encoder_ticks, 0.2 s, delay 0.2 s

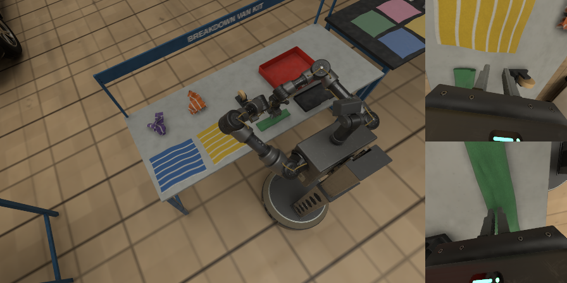R joints 111 -5 -112 94 -65 19 101, 477 19 46, 0 0 -100, -100 4 0, 8. L joints 127 29 -117 125 -67 0 93, 514 207 146, 37 1 -93, 93 1 37, 28. Torso joints 605. Base. Camera -134 696 1407, 43 -15 -89, -48 -87 -9
3306,1997,776,3121,1305,2262,3198,8,3497,2377,717,3468,1286,2052,3107,28,605,0,0,2048

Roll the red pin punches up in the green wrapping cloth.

3297,1995,767,3105,1308,2258,3184,9,3497,2378,717,3468,1286,2052,3107,28,605,0,0,2048
